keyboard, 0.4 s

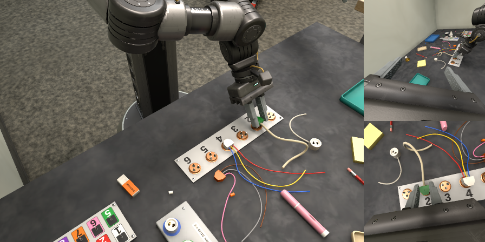R 193 585 477, 32 84 -44, -80 0 -59, 24. L 473 350 702, -23 29 -93, -84 43 34, 110. Base. Camera 625, -2 78 63, 100 3 0

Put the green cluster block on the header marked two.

R> d1 f10 x24
